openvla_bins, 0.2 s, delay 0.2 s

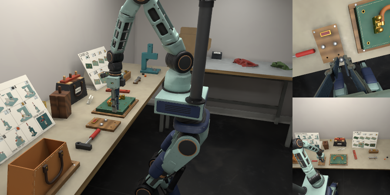R -167 54 1374, -4 94 35, 25 -33 91, 18. Base. Camera 638, 4 -94 -35

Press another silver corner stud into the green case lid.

136 113 166 128 128 128 0 128 128 128
